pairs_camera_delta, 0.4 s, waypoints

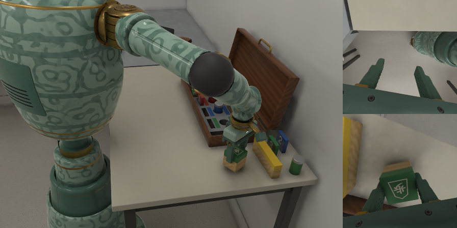R 209 132 1021, -2 82 57, -73 37 -57, 54. L -355 -300 1387, -1 82 57, -4 57 -82, 60. Base. Camera 1537, 1 -83 -56

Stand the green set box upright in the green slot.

R: position x=+7 y=-56 z=-8 rotation rx=+0.0 ry=+3.5 rz=+2.2 grip=-10 | L: position x=+0 y=+0 z=+0 | base forward=+0 left=+0 turn_left=+0.0
